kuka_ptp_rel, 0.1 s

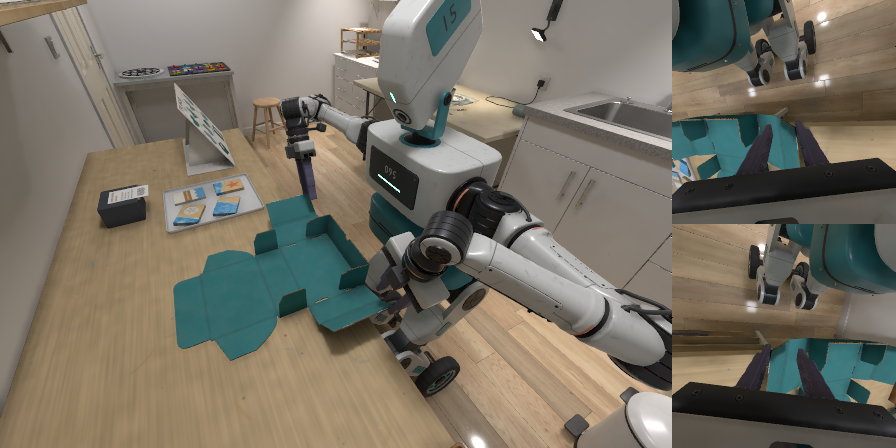R joints 105 81 -81 135 -59 86 -121, 288 -218 885, 1 37 -93, 2 93 37, 48. L joints 93 83 -69 133 -60 89 -126, 295 234 885, 0 -37 -93, 1 93 -37, 43. Torso joints 196. Base. Camera 579 553 1404, -35 -71 -61, -89 45 0

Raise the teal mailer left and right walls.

R: PTP_REL {A1 2.17, A2 -3.20, A3 0.41, A4 -0.89, A5 1.62, A6 0.11, A7 2.95}
R: GRIP(39.1)
L: PTP_REL {A1 3.06, A2 -3.19, A3 -0.24, A4 -0.59, A5 1.42, A6 0.65, A7 3.53}
L: GRIP(42.2)
